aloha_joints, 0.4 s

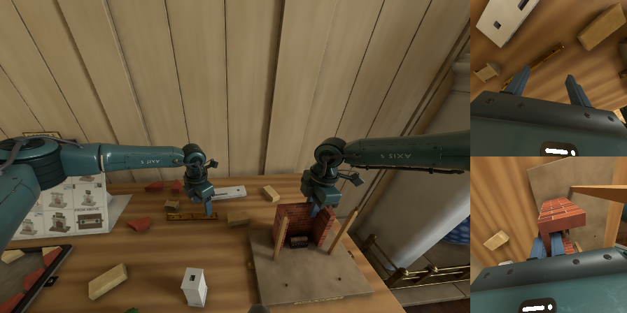R joints 114 35 -125 99 -73 69 132, 472 -181 138, -1 -1 -100, -98 -22 1, 10. L joints 95 38 -108 95 -88 74 17, 488 177 91, 1 -1 -100, -63 -78 0, 68. Torso joints 335. Base. Camera 119 11 535, 85 11 -52, 13 -99 0
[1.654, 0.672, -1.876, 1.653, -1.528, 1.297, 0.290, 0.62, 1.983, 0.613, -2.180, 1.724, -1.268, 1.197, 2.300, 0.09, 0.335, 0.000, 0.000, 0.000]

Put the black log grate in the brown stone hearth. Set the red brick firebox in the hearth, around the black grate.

[1.654, 0.672, -1.876, 1.653, -1.528, 1.297, 0.290, 0.62, 1.983, 0.613, -2.180, 1.724, -1.269, 1.196, 2.300, 0.25, 0.335, 0.000, 0.000, 0.000]
